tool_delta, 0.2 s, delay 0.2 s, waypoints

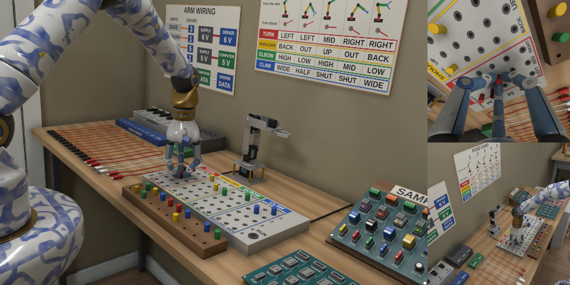R -61 397 1000, 0 100 0, -94 0 35, 10, tips 0 -13 146, 12 6 147, -12 6 146. Base. Camera 415, 2 29 96, 100 -7 0

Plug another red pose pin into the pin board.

R502500488500501501511t500495500i505503500m496502500 B500500501
